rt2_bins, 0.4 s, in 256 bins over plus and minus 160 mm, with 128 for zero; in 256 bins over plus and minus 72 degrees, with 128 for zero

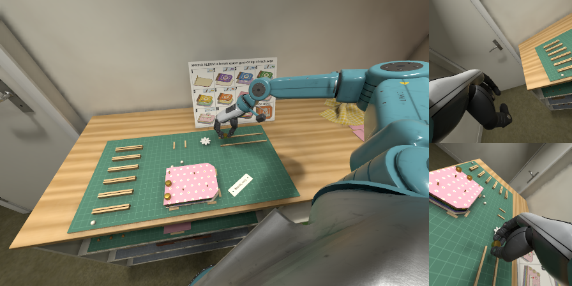R 474 -355 86, 0 -1 -100, 68 73 -1, 12, tips 16 33 124, 24 60 125, 7 60 125. L 362 417 355, 0 0 -100, -100 0 0, 13, tips 17 -27 107, 17 -67 108, 6 -44 74. Base. Head -37 47. Camera 141 -48 518, 54 -41 -73, -60 -80 0

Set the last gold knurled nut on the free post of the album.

0 129 196 128 129 128 155 255 128 127 128 128 128 128 128 128 128 128 128 128 128 128 128 220 128 128 128 128 128 128 128 128 128 128 128 128 128 128
